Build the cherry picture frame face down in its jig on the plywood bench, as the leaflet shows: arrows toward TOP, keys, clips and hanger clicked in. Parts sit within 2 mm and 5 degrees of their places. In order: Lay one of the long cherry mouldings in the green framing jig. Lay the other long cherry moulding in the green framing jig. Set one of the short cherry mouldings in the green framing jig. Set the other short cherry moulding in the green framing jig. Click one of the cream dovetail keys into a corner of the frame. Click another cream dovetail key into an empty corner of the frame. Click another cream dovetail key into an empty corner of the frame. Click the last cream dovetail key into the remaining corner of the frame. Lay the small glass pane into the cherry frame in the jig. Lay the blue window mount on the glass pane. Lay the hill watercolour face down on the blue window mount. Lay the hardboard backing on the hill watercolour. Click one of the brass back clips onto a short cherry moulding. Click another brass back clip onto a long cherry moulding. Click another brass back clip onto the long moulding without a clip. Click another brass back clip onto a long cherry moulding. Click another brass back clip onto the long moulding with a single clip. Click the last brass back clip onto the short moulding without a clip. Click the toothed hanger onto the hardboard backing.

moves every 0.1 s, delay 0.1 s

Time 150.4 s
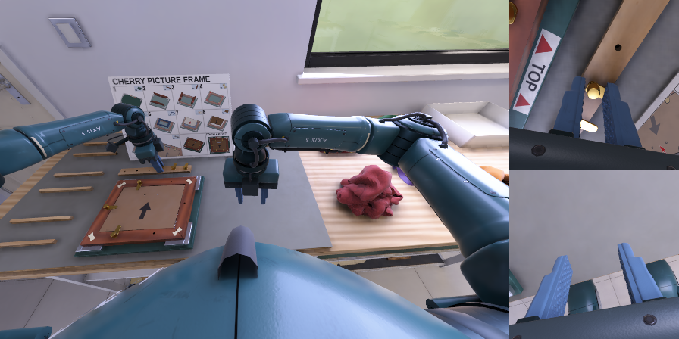C548 R499590306499600500600501497046e574547312 L413614354500600499466501594014e392542285 E496548

hold
L500497500
L501483500500502500500
L501469499500506500500
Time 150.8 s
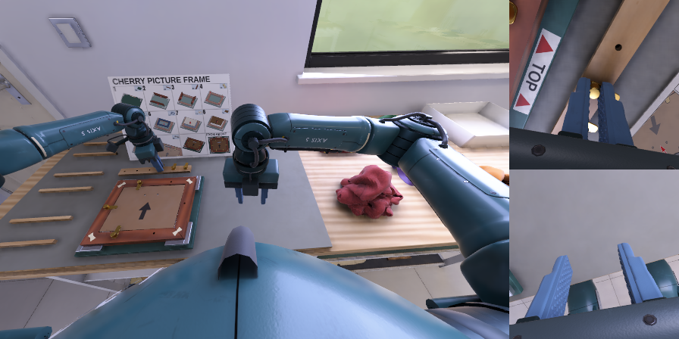C548 R499590306499600500600501497046e574547312 L413614354500600499467501594010e392541285 E496548

L505470494500524500500
L509480490500543500500
L510491489500553500500
L511497489499555499500
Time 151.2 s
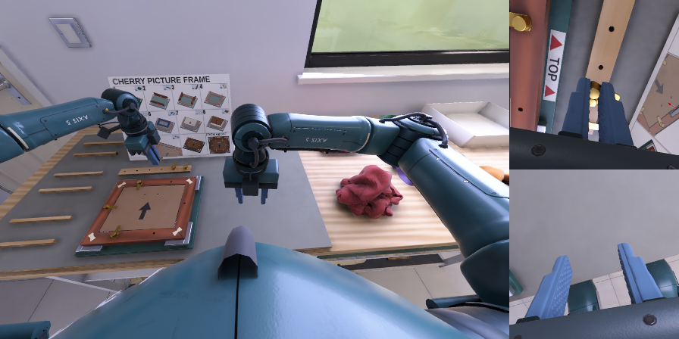C548 R499590306499600500600501497046e574547312 L415603351500600500501500600010e389537283 E496548

L511500488499556499500
L511501488500556500500e495497494
L511501488500556500500e496497495
L512500488500557499500e497497497
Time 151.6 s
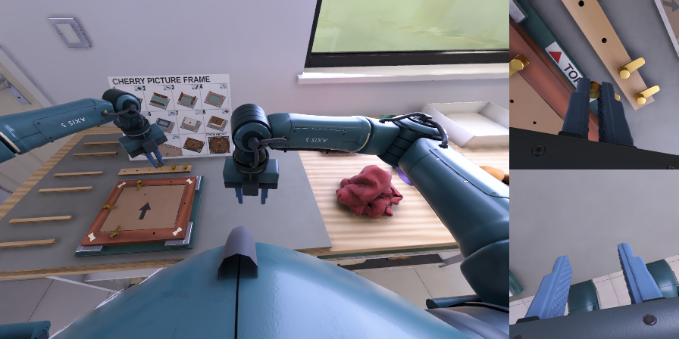C548 R499591306499600500600501497046e574547312 L419602346500600499574500567010e387537280 E496548

L511500488500556499500
L511500488500557500500
L511500488500556500500
L511500488500557500500
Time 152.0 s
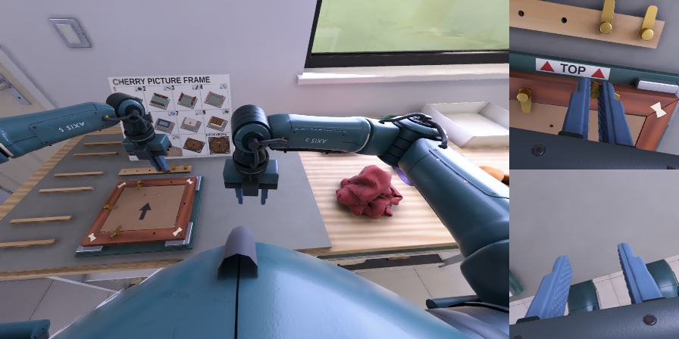C548 R499591306499600500600501497046e574548312 L425602341500600499598500479010e386536279 E496548

L511500488500557500500
L511501488500555500500
L508506490500543499500
L505510494500530499500e500500500
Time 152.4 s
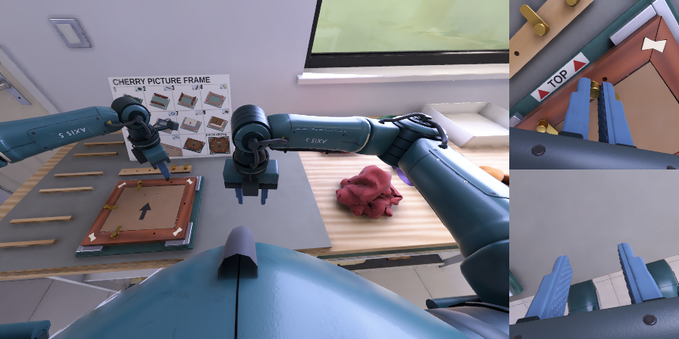C548 R499591306499600500600501497046e574548312 L429603336499600499559500419010e385537278 E496548

L503508497500515500500
L502502499500505500500
L500500500
L499500500500500500500
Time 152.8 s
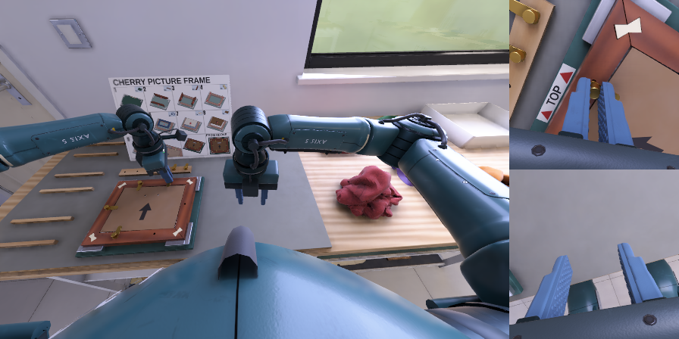C548 R499591306499600500600501497046e574548312 L431606334500600499534499406010e385537278 E496548

hold
L500501500
L500502501501500500500
L500503501
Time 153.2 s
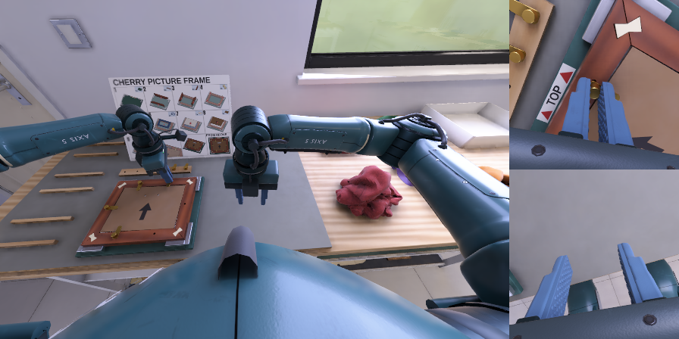C548 R499591306499600500600501497046e574548312 L431606335500600499534499406010e385537278 E496548

L499503500
L499503499
L500504500
hold
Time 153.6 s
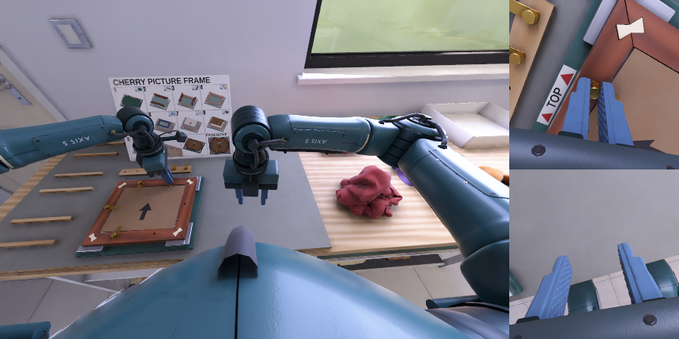C548 R499591306499600500600501497046e574548312 L431607335500600500534500406010e385538278 E496548

hold
hold
L500503500
L500506500
L500509500
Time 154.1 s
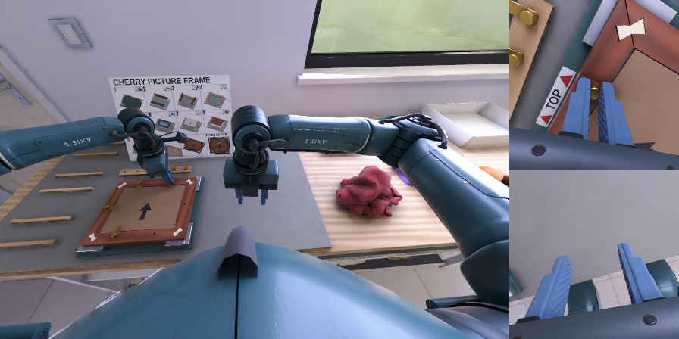C548 R499591306499600500600501497046e574548312 L431608335500600500534500406010e385538278 E496548

L500512500
hold
L499510500
L499505500
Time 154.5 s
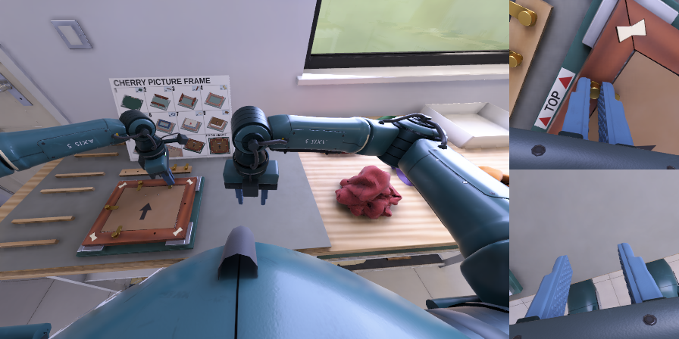C548 R499591307499600500600501497046e574548313 L431609335500600500534500406010e385539279 E496548

L499499500
L499498500
hold
hold
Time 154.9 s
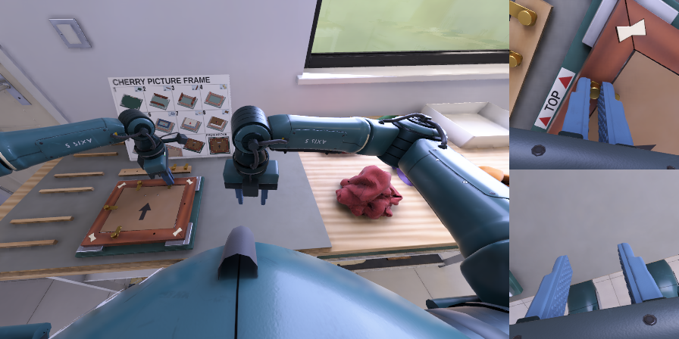C548 R499591306499600500600501497046e574548312 L431609334500600500534500406010e385538278 E496548

R500500500 L500498500
hold
L500499500
L500500500500500501513
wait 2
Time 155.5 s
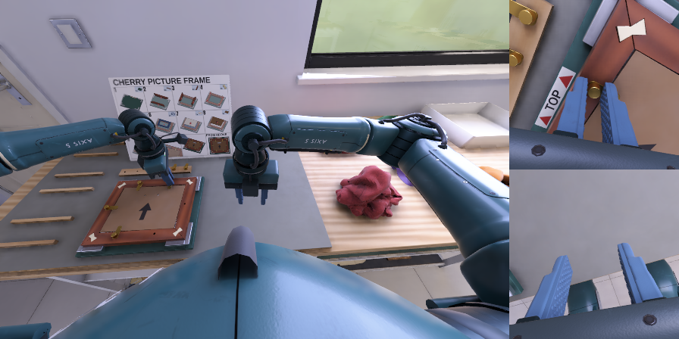C548 R499591306499600500600501497046e574548312 L431609335499600500534500406019e385538278 E496548

hold
L500499500500500500504
L501490503
L502482509
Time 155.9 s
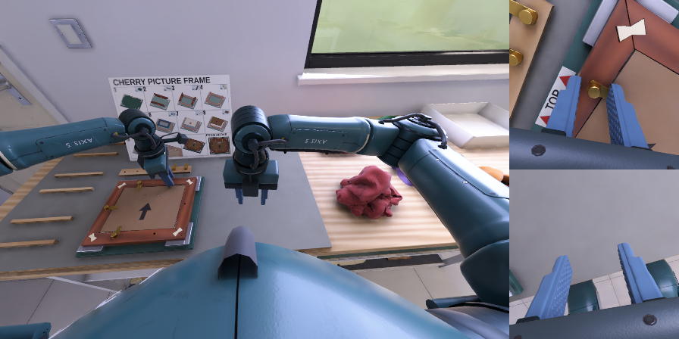C548 R499591306499600500600501497046e574548312 L431608335499600500534500406027e385538278 E496548

L506485524
L509494538
L510504542499501500500
L509510538
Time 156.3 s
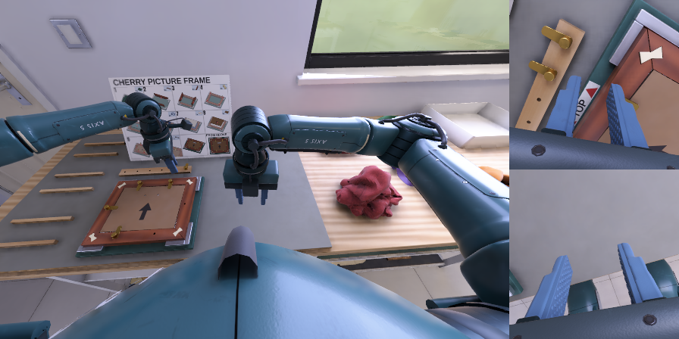C548 R499591306499600500600501497046e574548312 L433603347499600500534500406027e391537284 E496548

L506516525
L503519511
L500513503
hold
